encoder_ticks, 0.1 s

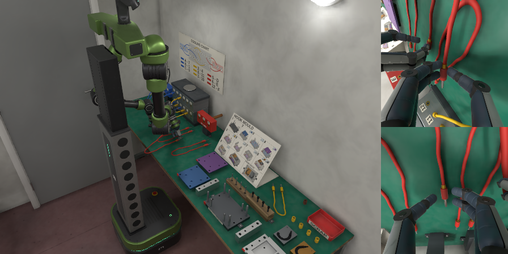R joints -56 -1 85 -30 -111 -37, 319 15 862, 14 1 -99, -4 100 0, 28, tips 0 -23 146, 12 22 147, -12 22 146. L joints -9 -37 108 -2 -58 -51, 291 123 868, 48 -57 -67, -21 66 -72, 8, tips 0 12 143, 12 -12 146, -12 -14 146. Torso joints 792. Base. Camera -520 -1490 2150, 44 69 -57, 84 -54 -1
1408,2036,3010,1706,780,1627,28,0,-23,146,12,22,147,-12,22,146,1945,1631,3280,2024,1387,1468,8,0,12,143,12,-12,146,-12,-14,146,792,0,0,2048

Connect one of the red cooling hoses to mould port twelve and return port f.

1427,2063,2940,1733,803,1619,22,0,-19,145,12,19,146,-12,19,146,1945,1631,3280,2025,1387,1468,0,0,-5,135,12,4,139,-12,1,140,793,0,0,2048
